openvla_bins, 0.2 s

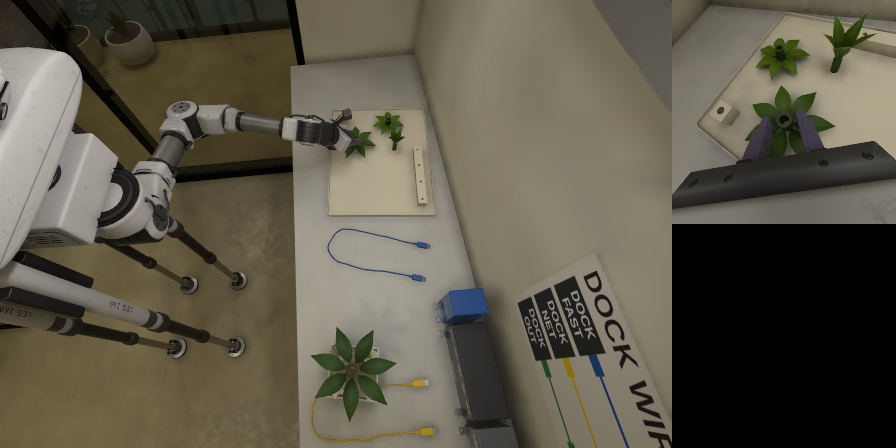R 58 -285 1087, 60 -14 79, 63 69 -35, 35. Base. Camera 906, -5 -43 -90

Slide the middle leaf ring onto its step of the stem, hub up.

131 128 134 128 128 128 81 128 128 128
